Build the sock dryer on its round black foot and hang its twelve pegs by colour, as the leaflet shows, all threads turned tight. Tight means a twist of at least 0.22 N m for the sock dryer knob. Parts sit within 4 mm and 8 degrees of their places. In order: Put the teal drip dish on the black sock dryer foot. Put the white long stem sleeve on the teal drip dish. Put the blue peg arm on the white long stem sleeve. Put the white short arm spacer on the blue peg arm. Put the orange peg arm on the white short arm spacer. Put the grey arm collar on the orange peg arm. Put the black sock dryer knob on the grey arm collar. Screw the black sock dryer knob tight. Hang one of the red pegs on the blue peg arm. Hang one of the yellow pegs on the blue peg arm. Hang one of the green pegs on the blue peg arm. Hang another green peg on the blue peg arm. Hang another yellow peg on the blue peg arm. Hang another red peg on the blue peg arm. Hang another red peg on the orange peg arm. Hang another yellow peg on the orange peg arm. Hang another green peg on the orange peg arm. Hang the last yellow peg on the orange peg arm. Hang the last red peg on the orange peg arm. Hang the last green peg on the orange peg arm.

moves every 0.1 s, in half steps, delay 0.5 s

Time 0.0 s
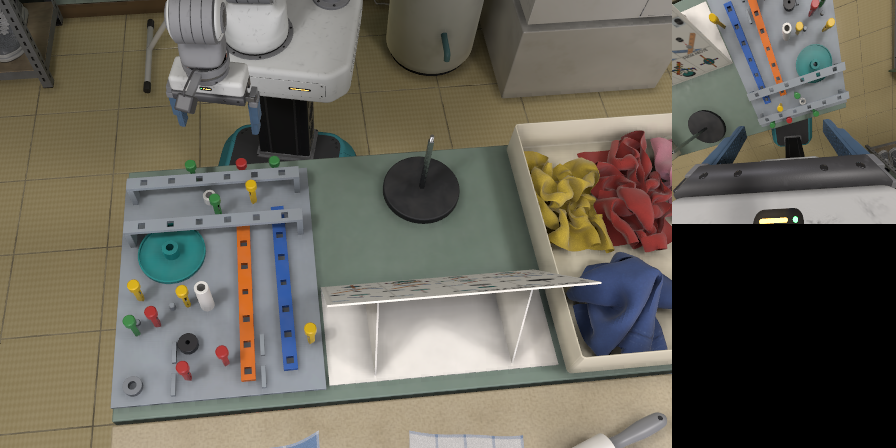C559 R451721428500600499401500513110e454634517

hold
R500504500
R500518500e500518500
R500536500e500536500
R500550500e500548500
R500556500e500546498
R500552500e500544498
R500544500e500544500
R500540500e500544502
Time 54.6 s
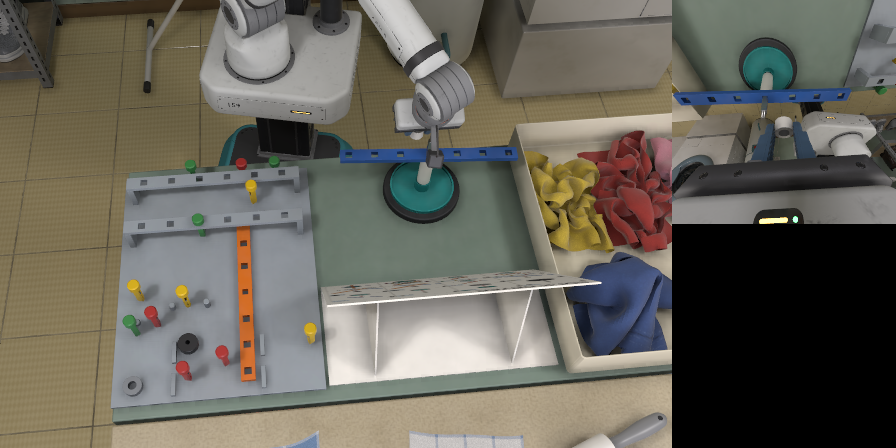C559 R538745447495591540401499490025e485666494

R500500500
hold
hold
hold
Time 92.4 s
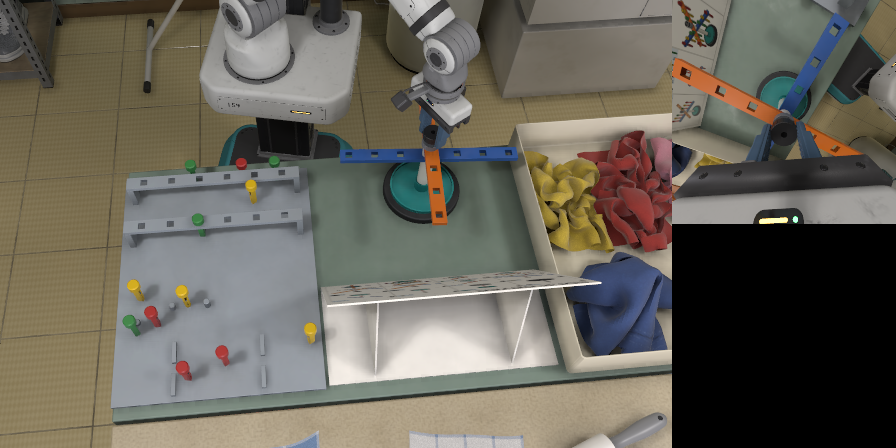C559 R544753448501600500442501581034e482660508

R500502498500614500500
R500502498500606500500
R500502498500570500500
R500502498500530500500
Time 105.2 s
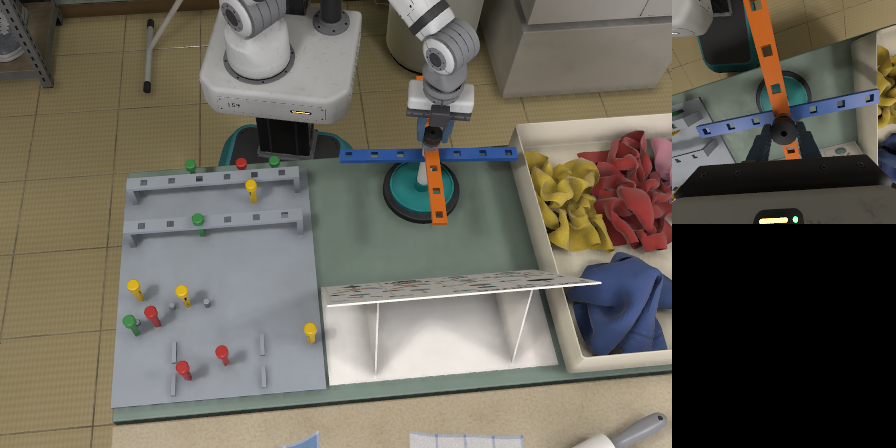C559 R544754447501600499599499489034e482660508

R500500500500614500500
R502500500502614500500
R502500500502614500500
R502500498500614500500
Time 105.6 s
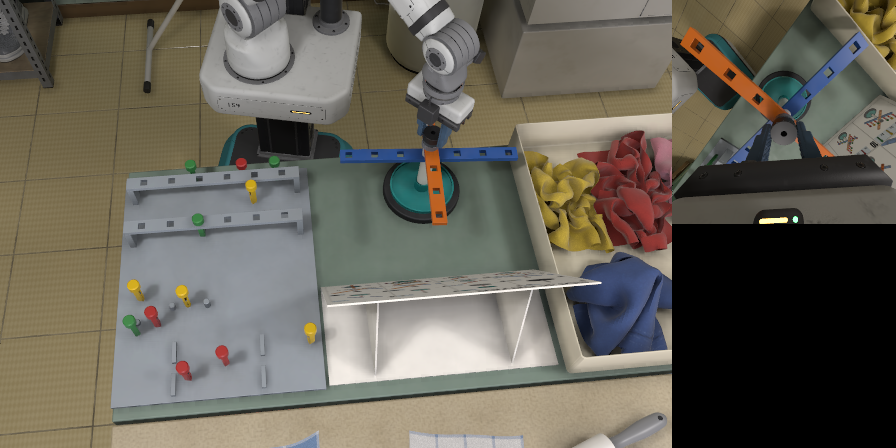C559 R544754448501600499570499429034e482660508

R502500498500614500500
R502500498500612498500
R502500498500612498500
R500500498500614498500
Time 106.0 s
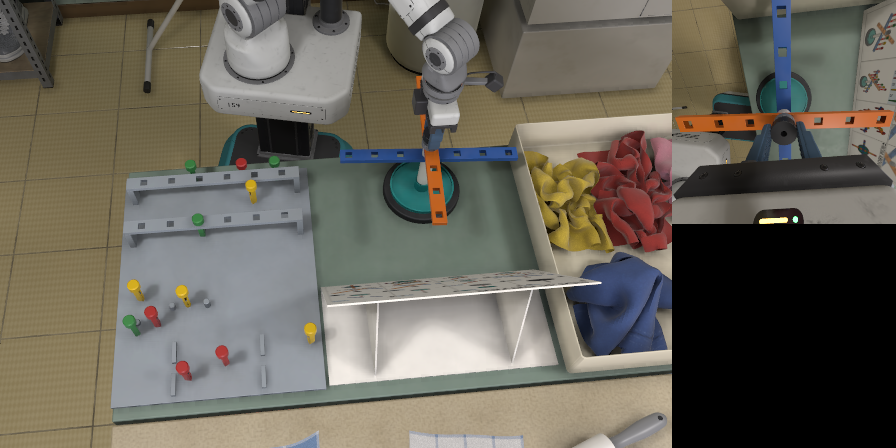C559 R544754448501600499499499400034e482660508

R500500496500614498500
R500500496500614498500
R500500496500614498500
R500500496500614498500
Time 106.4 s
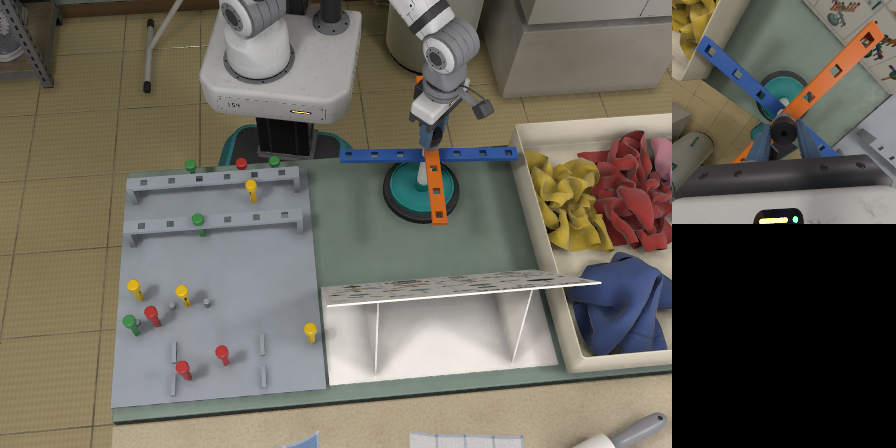C559 R544754448500600499428500431034e482660508

R500500496500612498500
R498500496500612498500
R498500496500614500500
R498498496500614500500
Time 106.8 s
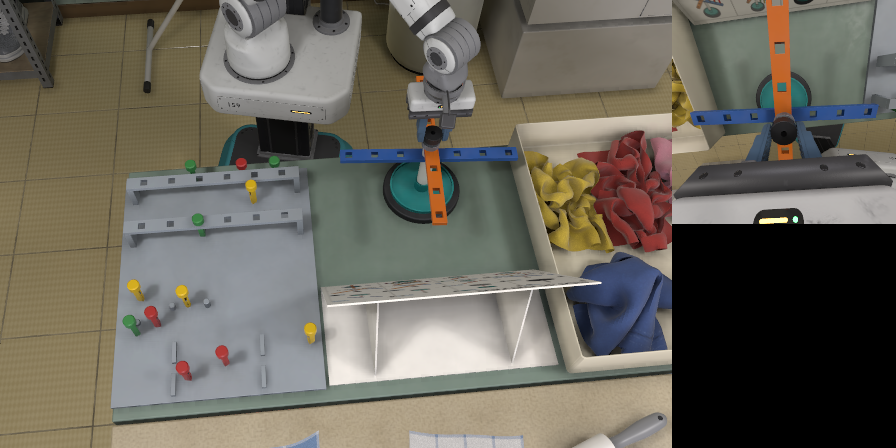C559 R544754448500600499400500503034e482660508

R498498498500614500500
R498498498500614500500
R498498498500614500500
R498498498500614500500
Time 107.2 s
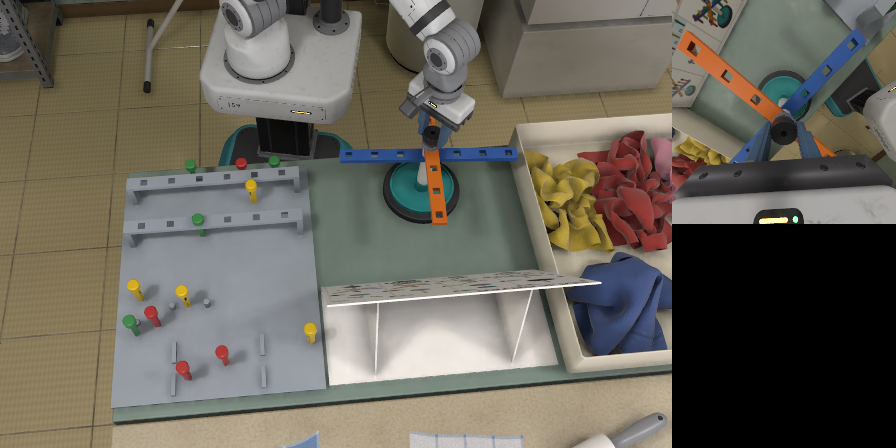C559 R544754448501600500432501573034e482660508

R498498498500590500500
R498498500500546500500
R498498500500514500500
hold
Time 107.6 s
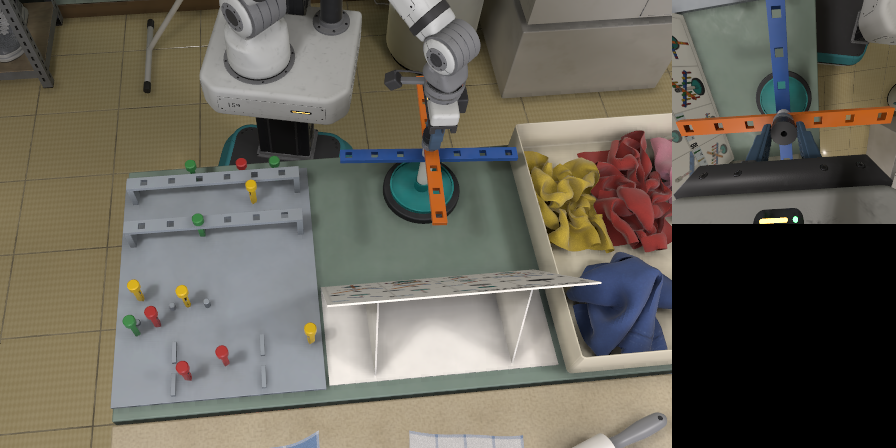C559 R544754448501600500495500600034e482660508

hold
R498498500500498500512
hold
hold
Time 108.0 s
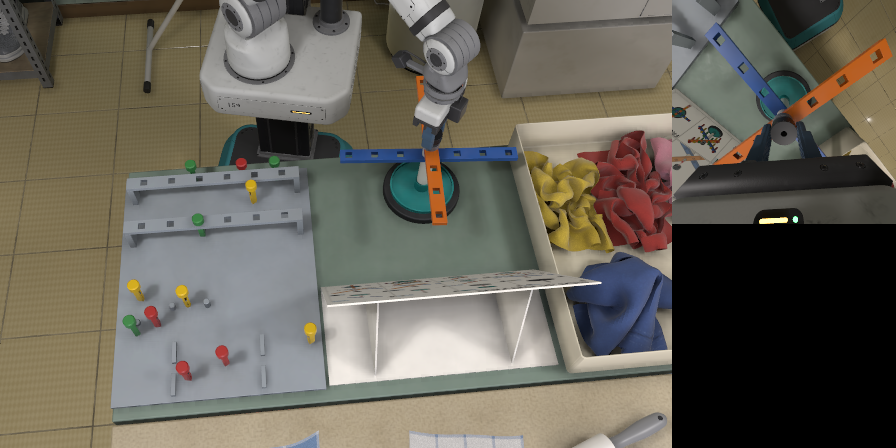C559 R544754448501600499553500585034e482660508

hold
R500500500500492500500
R500500500500456500500
R500500500500416500500
